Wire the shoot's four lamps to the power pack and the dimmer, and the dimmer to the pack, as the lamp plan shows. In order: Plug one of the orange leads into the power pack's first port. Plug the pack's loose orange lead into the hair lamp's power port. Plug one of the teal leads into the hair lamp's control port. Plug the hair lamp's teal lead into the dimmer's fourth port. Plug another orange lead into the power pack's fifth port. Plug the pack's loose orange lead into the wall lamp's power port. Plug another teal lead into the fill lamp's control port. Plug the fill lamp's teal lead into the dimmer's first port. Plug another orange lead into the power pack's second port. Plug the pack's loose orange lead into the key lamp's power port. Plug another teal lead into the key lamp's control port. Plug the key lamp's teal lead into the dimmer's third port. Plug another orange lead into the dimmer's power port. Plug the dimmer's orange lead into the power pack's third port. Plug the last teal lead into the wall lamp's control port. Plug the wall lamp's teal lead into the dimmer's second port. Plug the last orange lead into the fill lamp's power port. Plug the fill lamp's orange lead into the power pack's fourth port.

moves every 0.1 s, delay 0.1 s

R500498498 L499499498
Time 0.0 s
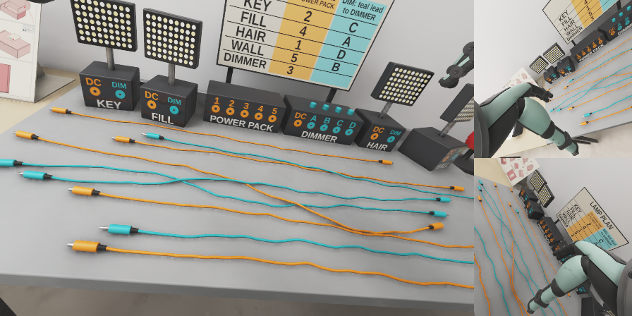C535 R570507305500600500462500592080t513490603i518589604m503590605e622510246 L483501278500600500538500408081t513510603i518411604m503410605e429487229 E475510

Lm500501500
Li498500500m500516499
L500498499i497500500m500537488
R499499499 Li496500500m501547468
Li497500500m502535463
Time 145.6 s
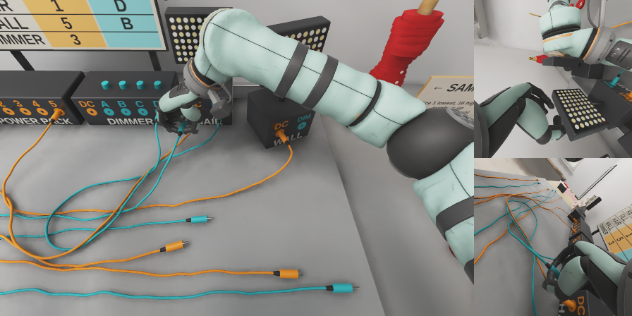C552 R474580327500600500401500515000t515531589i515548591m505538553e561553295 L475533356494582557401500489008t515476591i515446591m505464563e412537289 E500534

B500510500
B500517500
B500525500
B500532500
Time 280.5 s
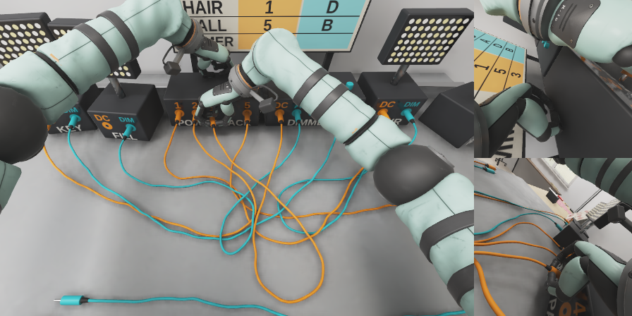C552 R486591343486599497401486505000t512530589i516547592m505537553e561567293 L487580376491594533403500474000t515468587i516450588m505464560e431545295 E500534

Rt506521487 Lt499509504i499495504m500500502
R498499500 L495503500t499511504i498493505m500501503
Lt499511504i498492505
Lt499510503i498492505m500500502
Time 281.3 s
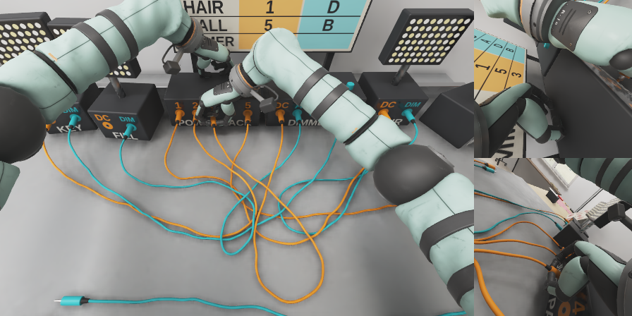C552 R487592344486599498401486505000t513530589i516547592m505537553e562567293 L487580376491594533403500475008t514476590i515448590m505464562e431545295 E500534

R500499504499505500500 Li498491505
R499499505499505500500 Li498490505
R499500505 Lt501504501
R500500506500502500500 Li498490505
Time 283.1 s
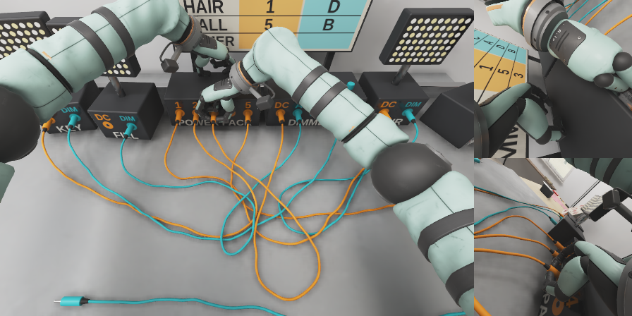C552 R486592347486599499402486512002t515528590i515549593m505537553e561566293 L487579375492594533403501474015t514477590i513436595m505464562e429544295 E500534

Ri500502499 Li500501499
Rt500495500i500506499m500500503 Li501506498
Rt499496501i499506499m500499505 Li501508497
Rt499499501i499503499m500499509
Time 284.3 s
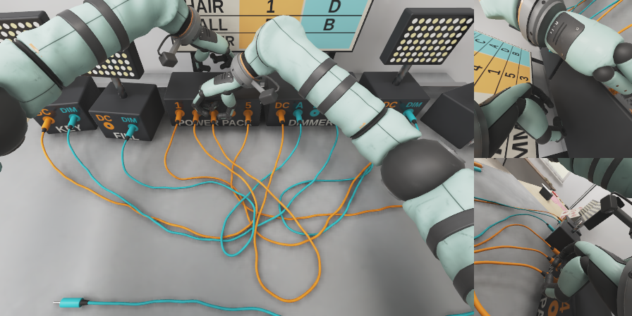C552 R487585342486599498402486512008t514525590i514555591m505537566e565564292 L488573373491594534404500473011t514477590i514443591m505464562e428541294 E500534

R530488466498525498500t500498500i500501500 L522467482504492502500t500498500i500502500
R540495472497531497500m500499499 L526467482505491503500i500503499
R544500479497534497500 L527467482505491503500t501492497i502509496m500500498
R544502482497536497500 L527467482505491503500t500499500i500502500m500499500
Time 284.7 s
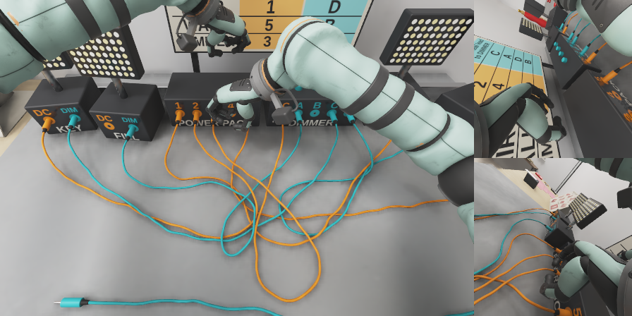C552 R498579329489599502411489544010t514524590i515555592m505537563e586563288 L496560366484591539407499463009t514476590i514445591m505464562e428530293 E500534

R544503482497536497500 L526467481505490503500t501494498i501506498m500500499
R544502482497536497500 L526467481506490503500t500503502i499496502m500500501
R543501482497536496500 L526468481506491503500m500500501
R542501483497535496500 L524470483505491502500
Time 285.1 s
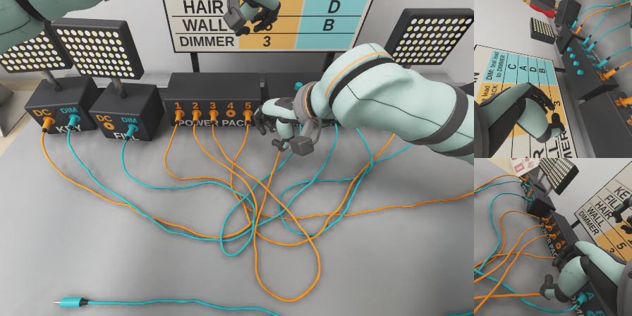C552 R518581322493600503447494584010t514523590i515556592m505536563e603556280 L508546359474586543414499449002t515472589i515450590m505464561e437518291 E500534

R539501484497533496500 L521473485504492502500
R531501487498526497500 L515480489503494502500
R521500491499518498500 L509486492503496501500
R510499496499509498500 L504492495
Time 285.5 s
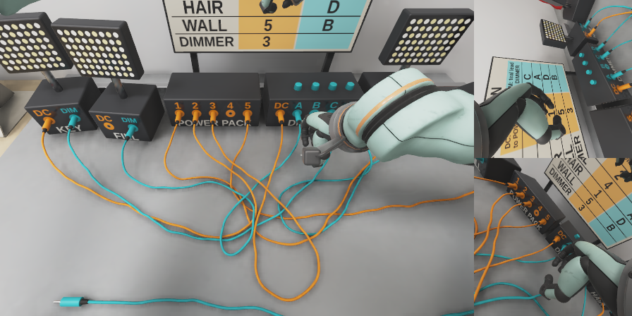C552 R534582315498600501491498600010t514523590i515556592m505536563e610546275 L517535353465583544421499439008t515475591i515446591m505463562e448510288 E500534

R502499498499503498500
R500499499
L498499499
hold
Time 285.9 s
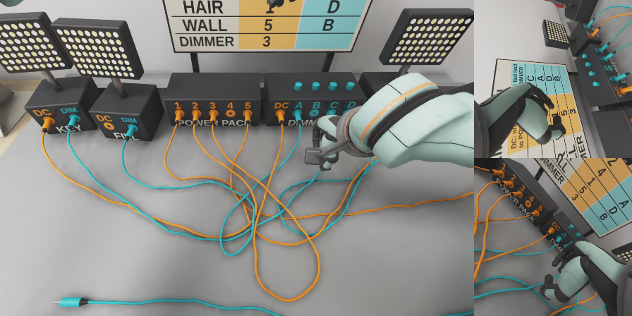C552 R538582314500600501499499600010t514523590i515556592m505536563e611544274 L518533352464582545422500438008t515475591i515446591m505463562e450509287 E500534

hold
R499498498
R500498497
hold
R499498498
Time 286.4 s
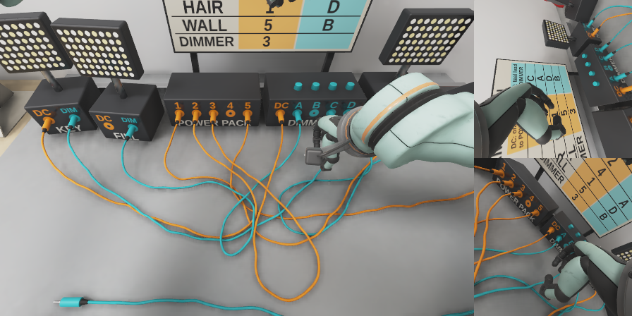C552 R538582314500600500499500600010t514523590i515556592m505536563e611544274 L518533352464582545421500438008t515475591i515446591m505463562e450509287 E500534

hold
hold
B500499500
B498495500
B494487500
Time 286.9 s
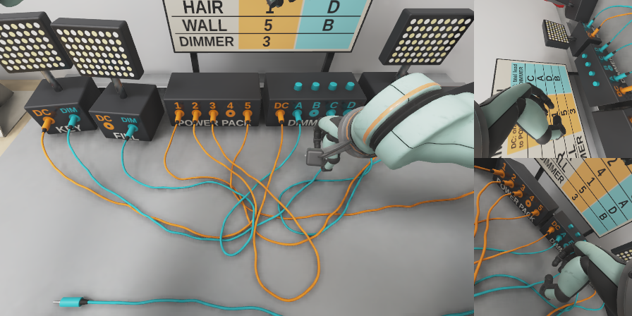C552 R538582313500600500499500600010t514523590i515556592m505536563e611544274 L518533352465582545421500438008t515475591i515446591m505463562e450509287 E500534

B491479500
R503498497500500501500 B488472501
B485466501
B482460500
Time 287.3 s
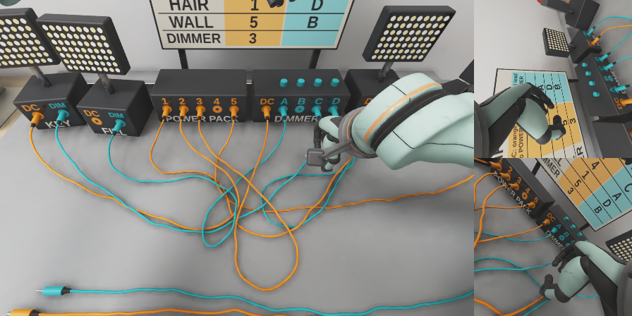C552 R538582313500600500499500600010t514523590i515556592m505536563e610544274 L518533352465582545421500438008t515475591i515446591m505463562e448508287 E500534

B480454500
B478449501
B476444501
B474441501
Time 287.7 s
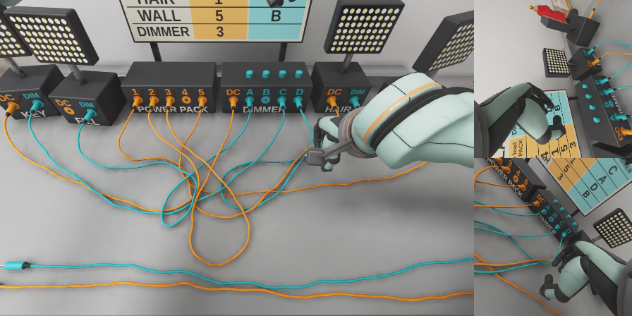C552 R538582313500600500499500600010t514523590i515556592m505536563e608544275 L518533352465582545421500438008t515475591i515446591m505463562e447509288 E500534

B473439501
B473437500
B473436500
B473437501
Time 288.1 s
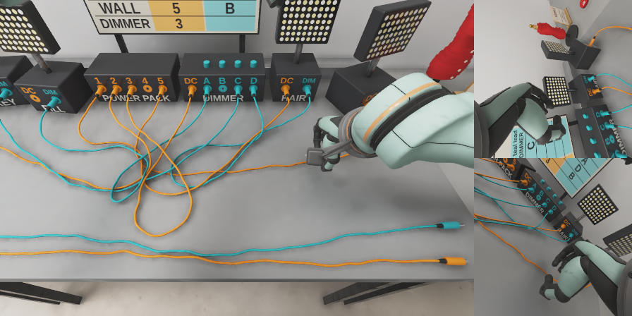C552 R538582313500600500499500600010t514523590i515556592m505536563e608544275 L518533352465582545421500438008t515475591i515446591m505463562e446509288 E500534

B473438501
B474440501
B475443501
B477447500
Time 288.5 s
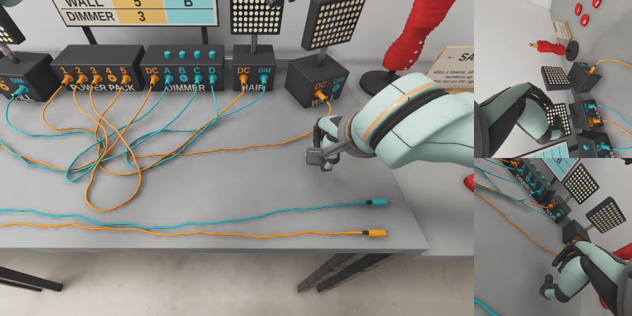C552 R538582314500600500499500600010t514523590i515556592m505536563e607544275 L518533352464582545421500438008t515475591i515446591m505463562e446509288 E500534

B479452500
B481457500
B484463501
B487470501
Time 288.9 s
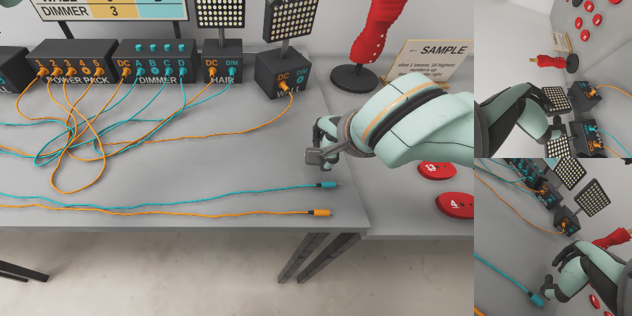C552 R537582314500600500499500600010t514523590i515556592m505536563e608544275 L518533352464582545421500438008t515475591i515446591m505463562e447509288 E500534

B490477500
B493484500
B497492500
hold
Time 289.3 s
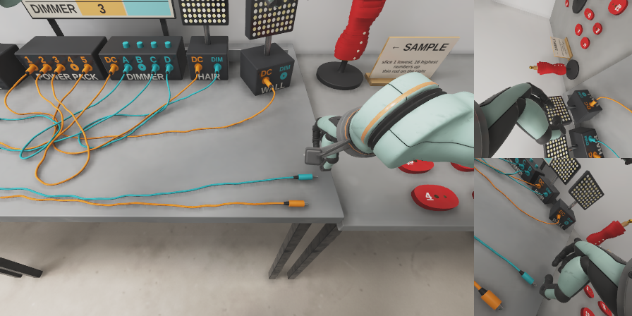C552 R537582314500600500499500600010t514523590i515556592m505536563e609544275 L517533352464582545421500438008t515475591i515446591m505463562e448509287 E500534

hold
hold
hold
hold
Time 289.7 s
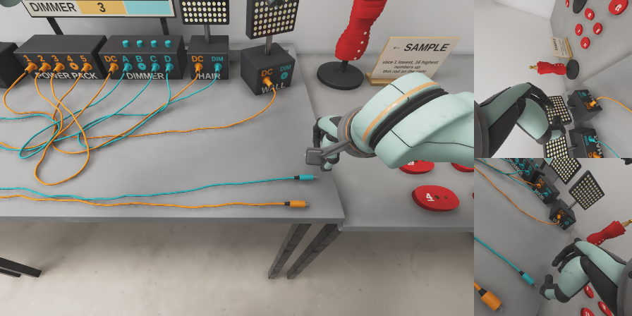C552 R538582313500600500499500600010t514523590i515556592m505536563e611544274 L518533352465582545421500438008t515475591i515446591m505463562e450509286 E500534

R500498499
hold
hold
hold
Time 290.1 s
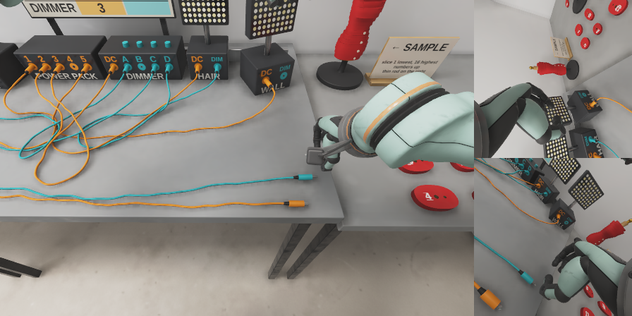C552 R538582314500600500499500600010t514523590i515556592m505536563e611544274 L518533352465582545421500438008t515475591i515446591m505463562e450509287 E500534

hold
R496508499
R492519499500499500500
R490526499
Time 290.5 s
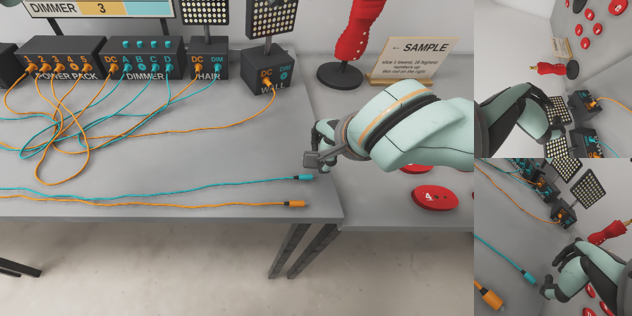C552 R537585314500600500499500600010t514523590i515556592m505536563e610545274 L518533352464582545421500438008t515475591i515446591m505463562e449509287 E500534

R490530499
R493527499500499500500
R496521499
R498515499
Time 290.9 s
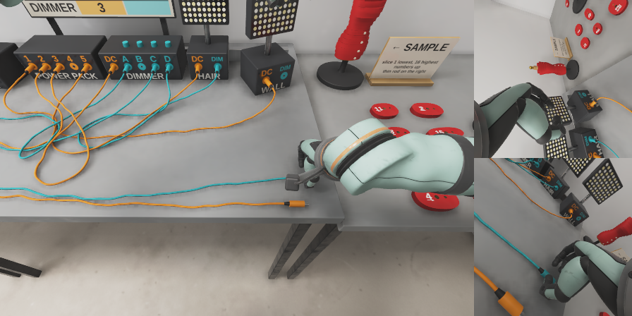C552 R534598314500600499498501600010t514523590i515556592m505536563e608554276 L518533352465582545421500438008t515475591i515446591m505463562e450509287 E500534

R499510499
R499504499
R499500499
hold
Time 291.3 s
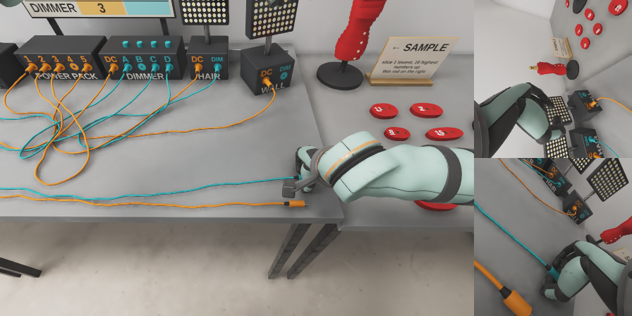C552 R534602314500600500498500600010t514523590i515555591m505536563e608558276 L518533352465582545421500438008t515475591i515446591m505463562e450509287 E500534

Rt500502500i500498501
Rt500505500i500496501
hold
Ri500496501
Ri500496501
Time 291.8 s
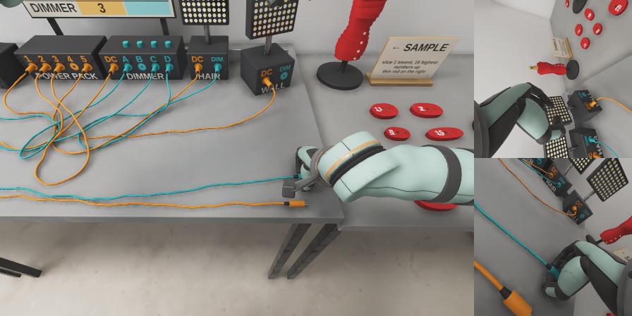C552 R534602314500600500498500600004t514527590i515552591m505536563e608558276 L518533352465582545421500438008t515475591i515446591m505463562e450509287 E500534

Ri500496501
Rt501501499i501497499m500500499
Rt502510494i502491494m500500498
Rt503518489i504485489m500500497
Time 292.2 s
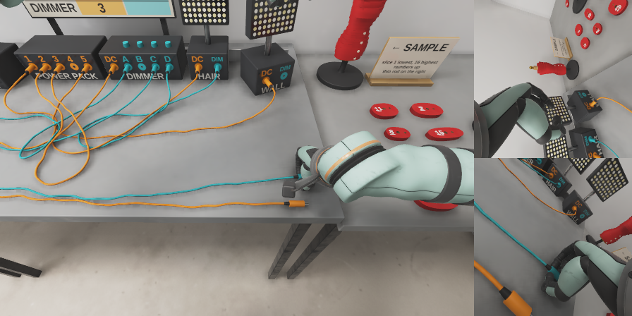C552 R534602314500600500498500600002t515527590i516549591m505536562e608558276 L518533352465582545421500438008t515475591i515446591m505463562e450509287 E500534

R499499498t503519489i504483489m500500497
Rt503519489i504482489m500500497
Rm500500497
hold
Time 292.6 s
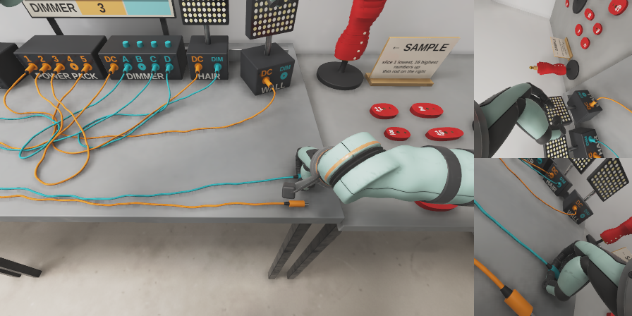C552 R533602314500600500498500600000t515530589i516548590m506536558e608558276 L518533352465582545421500438008t515475591i515446591m505463562e450509287 E500534

Rm500500497
hold
R499498499
R499493499m500500498
R499486499
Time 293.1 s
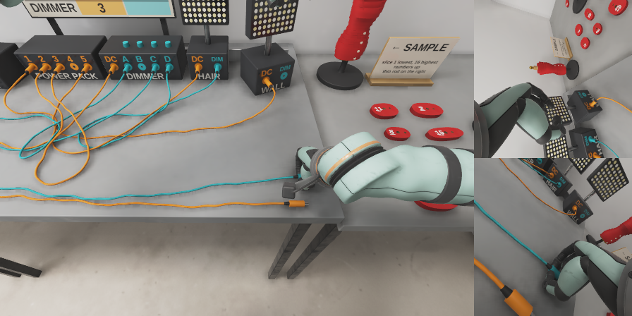C552 R533602314500600500498500600000t515530589i516548590m506536555e608558276 L518533352465582545421500438008t515475591i515446591m505463562e450509287 E500534

R499475499500499500500
R499466500500496500500i504482487m500501499
R499464502500486500500
R499468504500475500500
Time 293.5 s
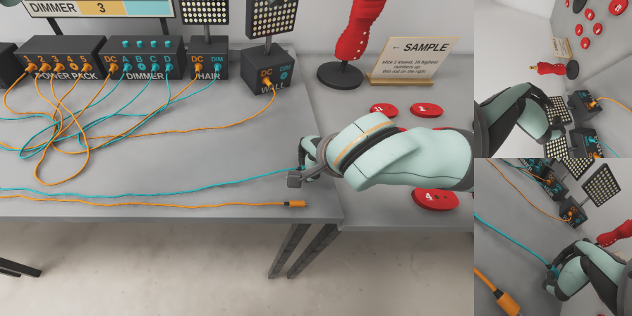C552 R533592314500600500495500600000t515530589i516548591m506537553e608551276 L518533352464582545421500438008t515475591i515446591m505463562e450509287 E500534

R500479506500469500500
R500491507500466500500
R499496508500465500500
R498497508501465500500e502515497
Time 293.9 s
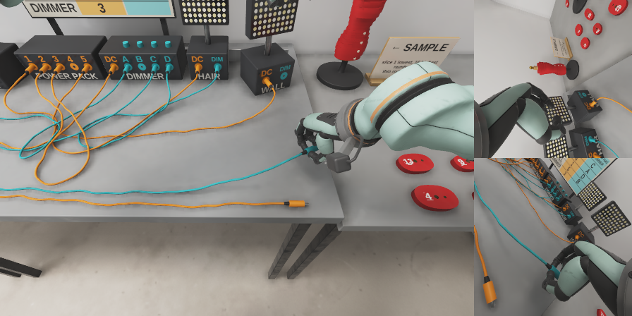C552 R533583317500600499452501588000t515530589i516548591m506537553e614550271 L518533352465582545421500438008t515475591i515446591m505463562e449509287 E500534

R498497507501465501500e497516501
R499497506500465500500e493514505
R499496506500465500500
R498496506500465500500
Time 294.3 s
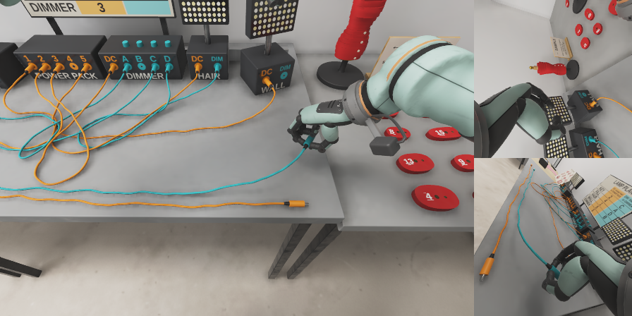C552 R533582320500600500414500551000t515530589i516548591m506537553e613555271 L518533352465582545421500438008t515475591i515446591m505463562e449509287 E500534

R498497507500465500500
R498497507501466500500
R498497506501467500500
R499496504500469499500
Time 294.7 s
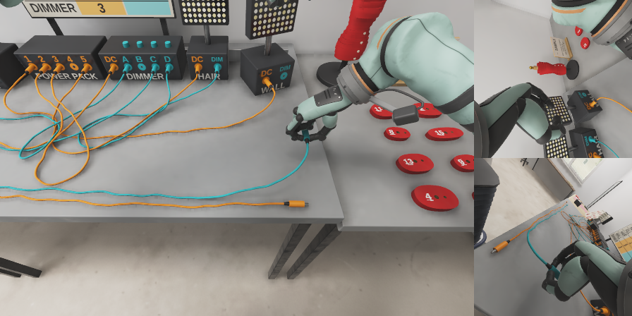C552 R533581323499600500400499500000t515530589i516548591m506537553e606558277 L518533352464582545421500438008t515475591i515446591m505463562e449509287 E500534

R499496503500476499500
R499497502501483499500
R499498501501491499500
hold
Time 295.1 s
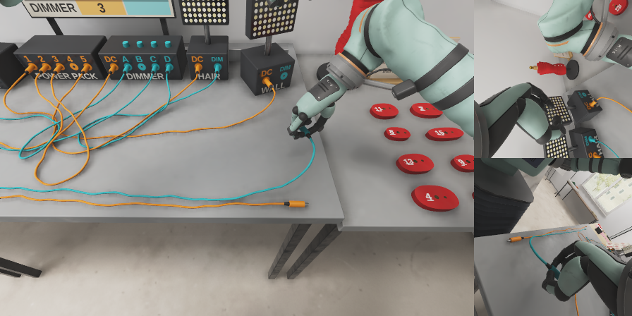C552 R533581325500600500407500463000t515530589i516548591m506537553e598556283 L518533352464582545421500438008t515475591i515446591m505463562e450509286 E500534

hold
hold
B503500500
B511500500
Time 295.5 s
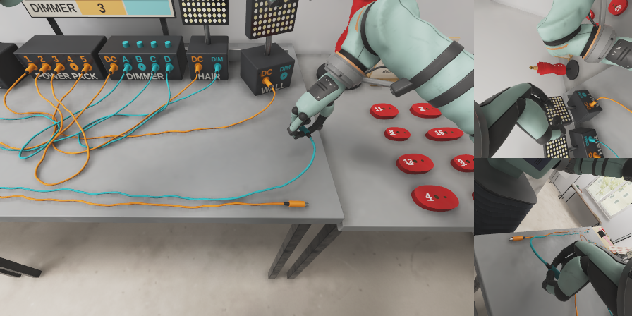C552 R533581326500600500408500461000t515530589i516548591m506537553e597556284 L518533352464582545421500438008t515475591i515446591m505463562e449509287 E500534

B522499500
R499501502 B533498500
Rt502518490i504482486 B542498500
B548498500
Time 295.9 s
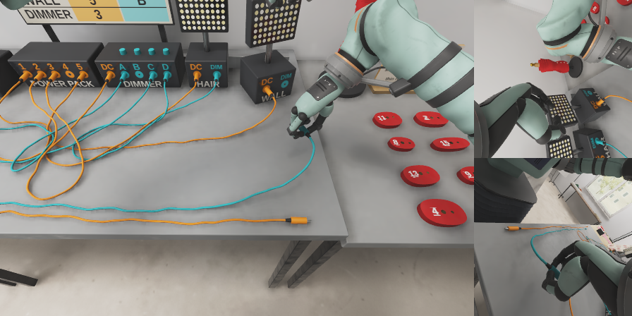C552 R533581327500600500408500461000t515530589i516548591m506537553e597556283 L518534353465582545421500438008t515475591i515446591m505463562e450509286 E500534

B552498500
R499497497500500500500 B553498500
B551498500
B545499500
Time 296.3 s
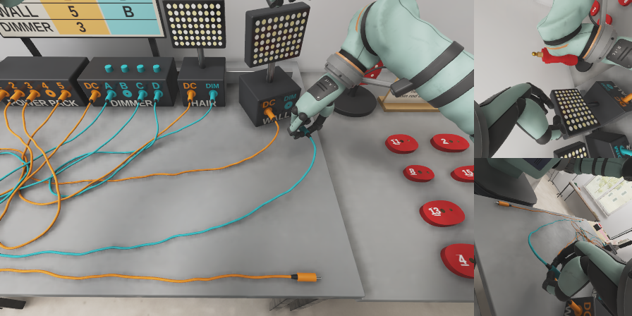C552 R533581326500600500408500461000t514530589i516548591m506537553e597556280 L518533352465582545421500438008t515475591i515446591m505463562e449509284 E500534

B539499500
B529499500
B518499500
hold
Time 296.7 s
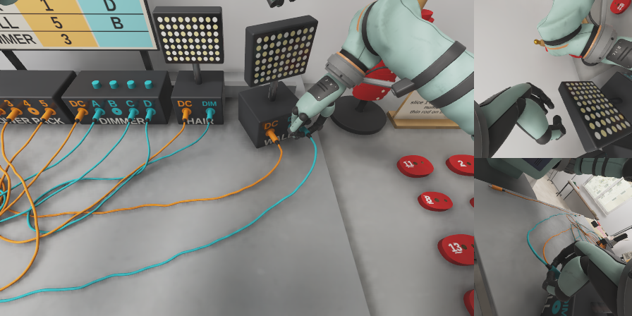C552 R533581325500600500408500461000t514530589i516548590m506537553e598556281 L518533351465582545421500438008t515475591i515446591m505463562e449508284 E500534

hold
hold
hold
hold
